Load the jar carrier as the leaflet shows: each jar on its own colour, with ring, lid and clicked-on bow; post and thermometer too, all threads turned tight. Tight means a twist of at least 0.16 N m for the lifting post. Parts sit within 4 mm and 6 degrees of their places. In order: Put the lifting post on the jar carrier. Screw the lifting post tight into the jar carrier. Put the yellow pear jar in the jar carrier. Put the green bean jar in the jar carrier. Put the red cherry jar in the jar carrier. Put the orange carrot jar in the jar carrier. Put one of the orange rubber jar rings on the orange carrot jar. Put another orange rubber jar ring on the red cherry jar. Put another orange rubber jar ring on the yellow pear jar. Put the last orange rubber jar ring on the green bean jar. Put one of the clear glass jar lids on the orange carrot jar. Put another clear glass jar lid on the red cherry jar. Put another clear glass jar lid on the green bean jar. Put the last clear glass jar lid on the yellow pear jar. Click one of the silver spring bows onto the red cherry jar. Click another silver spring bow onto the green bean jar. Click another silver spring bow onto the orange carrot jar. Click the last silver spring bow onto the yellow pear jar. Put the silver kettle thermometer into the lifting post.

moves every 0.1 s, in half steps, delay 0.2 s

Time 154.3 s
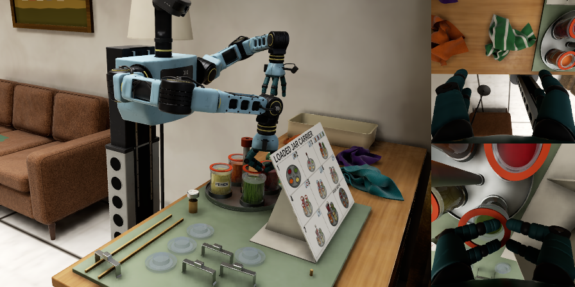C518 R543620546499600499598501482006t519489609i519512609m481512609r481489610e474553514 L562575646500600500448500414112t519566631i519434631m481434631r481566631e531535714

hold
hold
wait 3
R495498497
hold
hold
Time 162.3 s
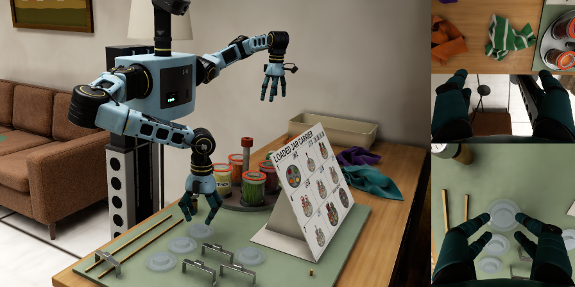C518 R494636500500600500596500470040t519472631i519528631m481528631r481472631e421558495 L562575645500600500448500414112t519566631i519434631m481434631r481566631e531535714

R500540502
R500538502
R500530500
hold
R498508502
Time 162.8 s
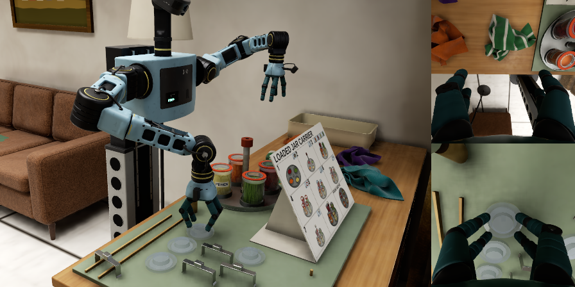C518 R494642501500600500596500470040t519472631i519528631m481528631r481472631e423559495 L562575645500600500448500414112t519566631i519434631m481434631r481566631e531535714

hold
Rt500506500i500494500m500494500r500506500
Rt500512500i500488500m500488500r500512500
Rt500512500i500488500m500488500r500512500
Rt500504500i500497500m500497500r500503500
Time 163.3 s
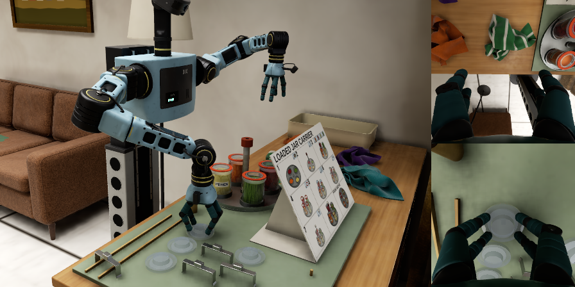C518 R494644501500600500595500470039t519472631i519528631m481528631r481472631e423560495 L562575645500600500448500414112t519566631i519434631m481434631r481566631e531535714

Rt500503498i500493497m500490496r500511496
Rt500509495i500484492m500480491r500521491
Rt500514493i500478489m500474488r500527488
hold
Rt500511495i500481491
